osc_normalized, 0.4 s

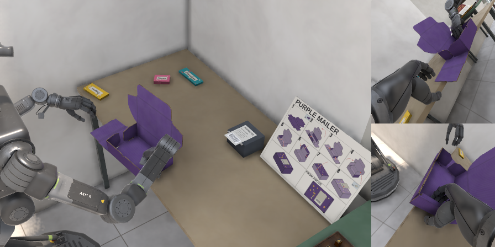R 493 -127 799, 2 -6 -100, -12 99 -6, 51, tips 15 13 124, 21 79 125, 4 80 125, -12 81 121, -28 82 109. L 390 283 833, 50 -25 -83, -62 56 -55, 46, tips 15 -16 124, 21 -77 125, 4 -78 125, -13 -78 121, -27 -80 109. Base. Camera -50 -1238 2166, 40 63 -67, 84 -54 0

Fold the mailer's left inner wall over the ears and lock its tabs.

[0.000, -0.003, -0.001, 0.000, 0.000, 0.000, -0.17, 0.000, 0.000, 0.000, -0.002, 0.011, 0.002, 0.000, 0.000, 0.000, 0.000, 0.000, 0.000, 0.000, 0.000, 0.000, -0.064, 0.023, -0.449, -0.147, -0.244, 0.114, 0.03, 0.000, 0.000, 0.000, 0.000, 0.000, 0.000, 0.000, 0.000, 0.000, 0.000, 0.000, 0.000, 0.000, 0.000, 0.000, 0.000, 0.000, 0.000]
